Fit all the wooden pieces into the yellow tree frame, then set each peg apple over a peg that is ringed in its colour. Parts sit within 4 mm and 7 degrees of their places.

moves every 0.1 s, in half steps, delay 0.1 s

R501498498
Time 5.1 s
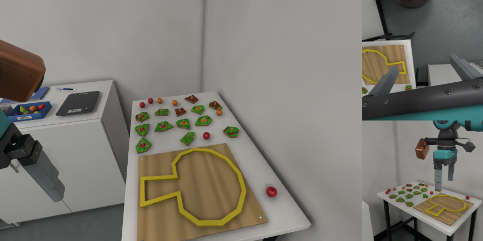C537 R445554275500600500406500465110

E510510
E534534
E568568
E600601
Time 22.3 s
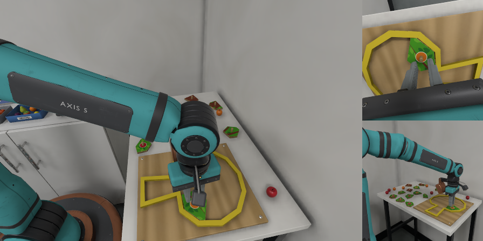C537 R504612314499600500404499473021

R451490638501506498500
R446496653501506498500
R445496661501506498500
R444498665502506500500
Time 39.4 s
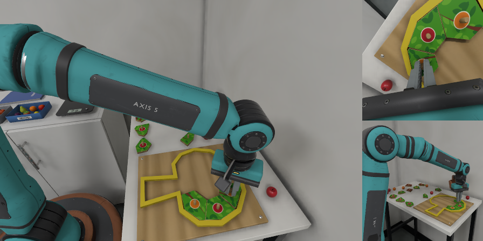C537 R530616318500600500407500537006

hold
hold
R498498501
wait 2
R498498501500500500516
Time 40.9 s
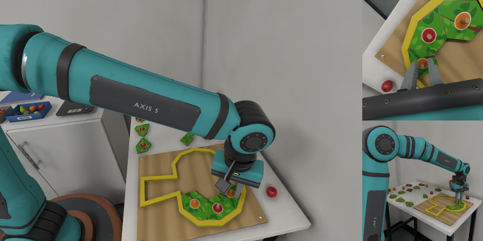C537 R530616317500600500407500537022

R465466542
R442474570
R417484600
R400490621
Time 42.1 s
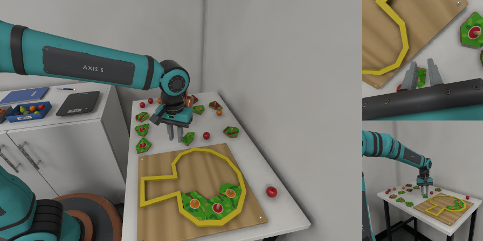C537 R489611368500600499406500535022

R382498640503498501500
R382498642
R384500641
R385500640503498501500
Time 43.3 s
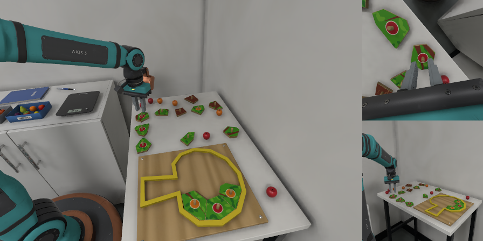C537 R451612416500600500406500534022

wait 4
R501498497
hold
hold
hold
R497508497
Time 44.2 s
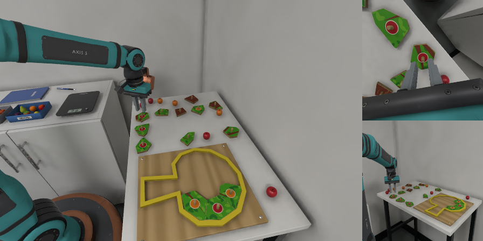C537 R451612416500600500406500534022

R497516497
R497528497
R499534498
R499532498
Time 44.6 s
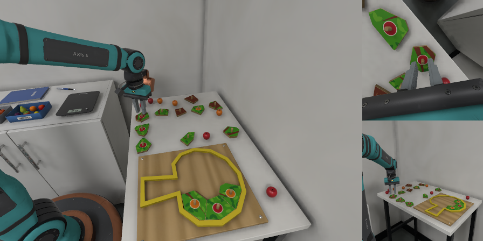C537 R450615416499600500406500534022

R499526498
hold
R499506498
hold
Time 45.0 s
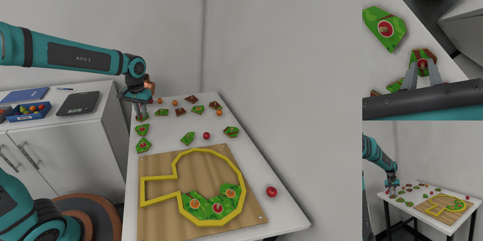C537 R450619416500600500406500534022

R499498498500500500478
hold
hold
hold
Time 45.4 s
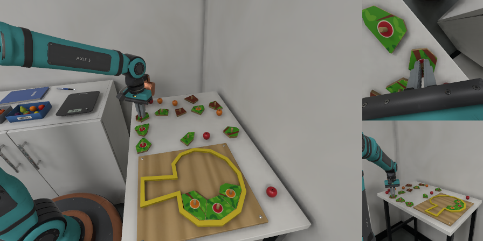C537 R451619416499600500406500534006

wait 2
R499490498
R501476496
R507454485500506500500
R520438467500514500500
R543440436500528500500
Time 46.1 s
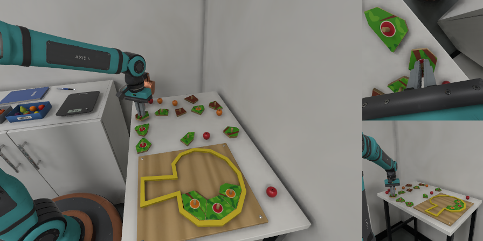C537 R451616415500600500406500534006

R564456405499542498500
R582476377499554498500
R593488361499562498500
R597494352497566499500
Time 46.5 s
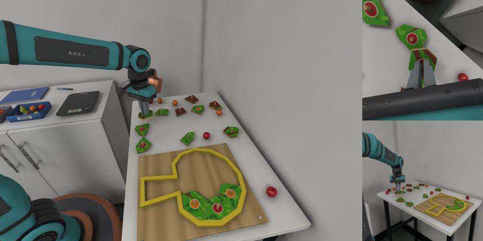C537 R460609403499600501415499552006

R600498349497568500500
R601498349497568500500
R601498348499568499500
R601498348498568499500
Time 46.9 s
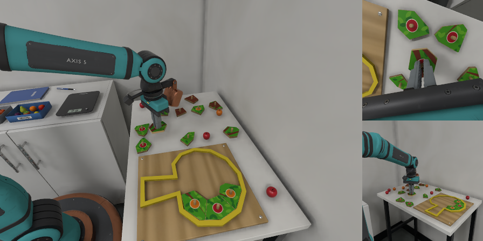C537 R475608379499600501439499579006

R600500348497568498500
R600500349496568498500
R600500348496568499500
R600500350498568499500
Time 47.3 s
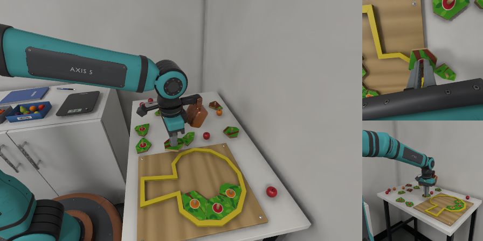C537 R492608356499600501473499596006

R598500353498566500500
R587502367498558500500
R573508385496550500500
R551518419496534498500
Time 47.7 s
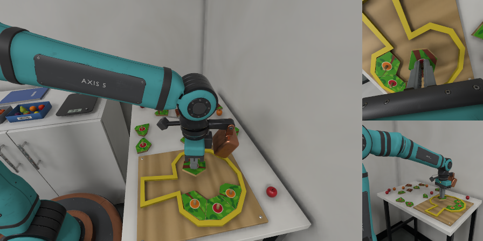C537 R508608332499600502509499600006

R531528451498522498500
R514528479
R504522493
R500512498
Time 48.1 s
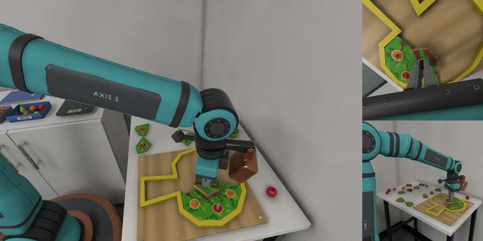C537 R515612322500600501525500597006

hold
hold
hold
hold
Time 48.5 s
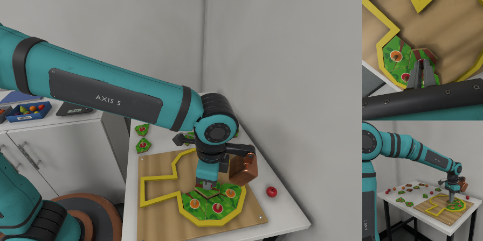C537 R515614322500600500525500597006

hold
hold
R496498501
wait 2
R497498503
R495500503
R494502502
R494506502
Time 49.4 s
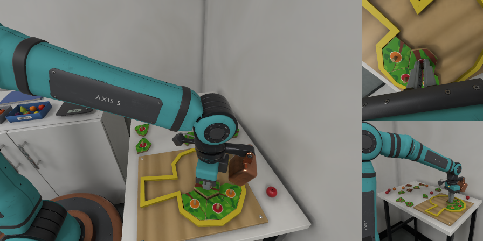C537 R514614322500600500525500597006

R496508499
R498508499
R499506496
R499506496
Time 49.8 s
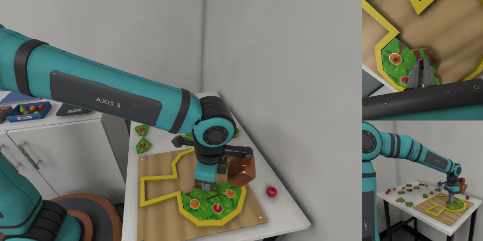C537 R514616322500600500525500597006

R499506498
hold
hold
hold
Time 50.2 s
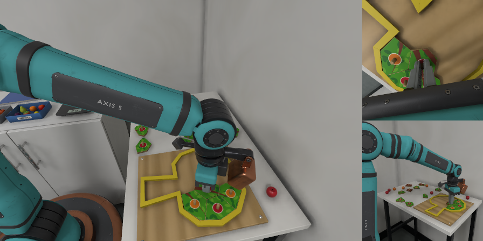C537 R514617322500600500525500597006

R498498499500500500515
hold
hold
R498496501
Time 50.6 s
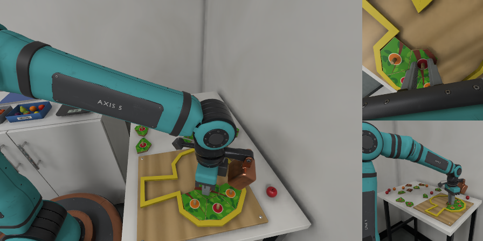C537 R514617321500600500525500597021

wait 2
R496490501
R497484503
R494470510
R494462524
R487466559
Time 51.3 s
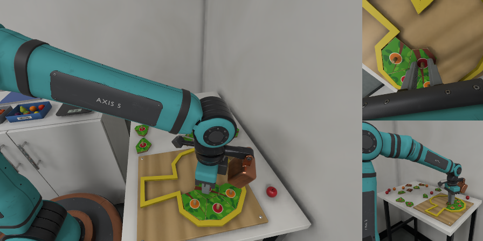C537 R514615322500600500525500597021

R478476597
R470486636500502500500
R464492662
R460498676
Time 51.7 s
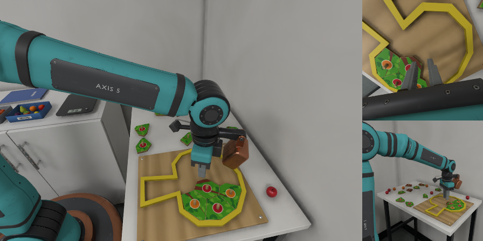C537 R512611335500600500526500597021

R459500681
R463502670
R466504650
R474502611
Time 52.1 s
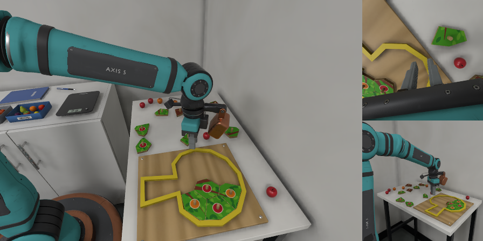C537 R506611363500600499526501597021

R482500571
R491498536
hold
hold
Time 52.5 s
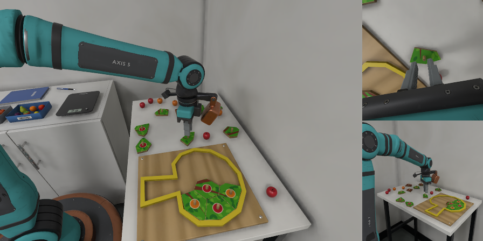C537 R503611377500600500526500597021

hold
hold
R498508499
R496518499
R496530499
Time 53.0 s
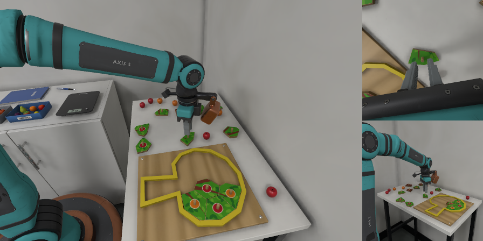C537 R503612378500600500526500596021

R496534501
R498532501
R498526501
hold
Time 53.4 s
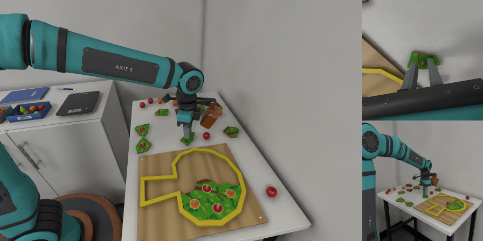C537 R502617378500600500526500596021

hold
hold
R498498499500500500478
hold
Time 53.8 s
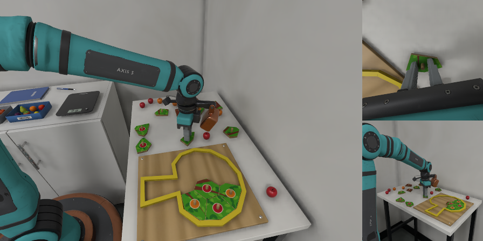C537 R502619378500600500526500596021

hold
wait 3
R500488500
R501476498
R507454488500496500500
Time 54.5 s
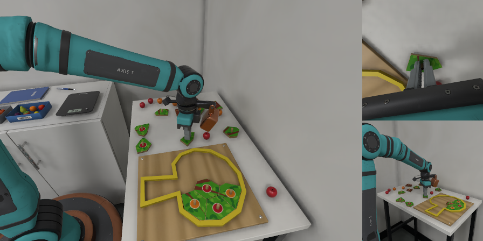C537 R502619378500600500526500596006

R517438471500490500500
R539440438500478500500
R561456408500466500500
R580476380500454500500
